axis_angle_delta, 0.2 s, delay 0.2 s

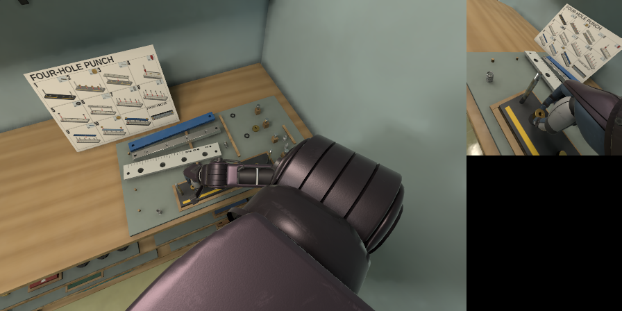R 368 -155 62, 2 17 -98, 100 -6 0, 8, tips 12 24 104, 13 51 106, 5 37 53, -9 35 47, -18 35 43. Base. Head -48 60. Camera 94 -52 719, 33 -37 -87, -75 -67 0

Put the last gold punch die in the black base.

position: 0.0 0.0 -0.9; rotation: -0.40 0.89 -0.22 0.1; gripper: 0.0; thumb: 0.1 1.4 -0.4; index: 0.2 -1.3 -0.4; middle: 0.0 0.0 0.1; ring: 0.0 0.0 0.0; little: 0.0 0.0 0.0
base: 0.0 0.0 0.0
head: 0.1 -0.1
